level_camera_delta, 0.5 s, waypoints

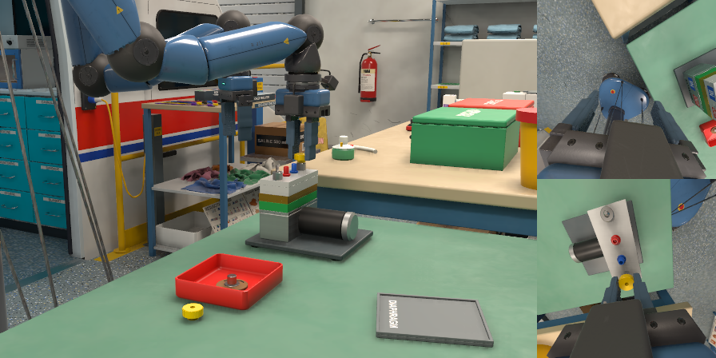R 65 187 1168, 0 100 1, -85 0 52, 25. L -70 169 1334, 3 100 0, 38 -1 -93, 94. Base. Camera 347, 0 20 98, 100 0 0

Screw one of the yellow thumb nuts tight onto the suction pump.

R500499499500536500511 L500500500 B500500500
